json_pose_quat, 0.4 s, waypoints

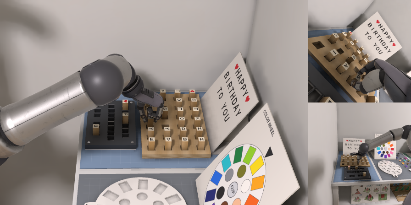R 538 -148 45, 0 0 -100, 80 -60 0, 5, tips 13 27 104, 13 52 105, 5 37 58, -8 34 52. Base. Camera -194 -986 927, 53 60 -60, 77 -64 4
{"arm": {"position": [0.538, -0.148, 0.045], "rotation": [0.002, -0.895, -0.446, 0.001], "gripper": 0.005, "thumb": [0.013, 0.027, 0.104], "index": [0.013, 0.052, 0.105], "middle": [0.005, 0.037, 0.058], "ring": [-0.008, 0.034, 0.052]}, "base": [0.000, 0.000, 0.000]}

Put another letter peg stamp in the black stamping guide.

{"arm": {"position": [0.530, -0.142, 0.095], "gripper": 0.000, "thumb": [0.013, 0.031, 0.103], "index": [0.014, 0.048, 0.104], "middle": [0.005, 0.037, 0.057], "ring": [-0.008, 0.035, 0.050]}, "base": [0.000, 0.000, 0.001]}
